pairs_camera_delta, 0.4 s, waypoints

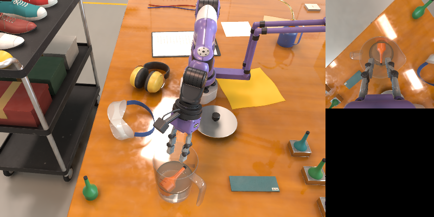R 37 111 732, -17 86 48, -77 -42 49, 28. Camera 762, 0 -71 -70

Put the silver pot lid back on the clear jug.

position x=+8 y=-30 z=-7 rotation rx=-8.6 ry=-6.1 rz=+2.2 grip=+7
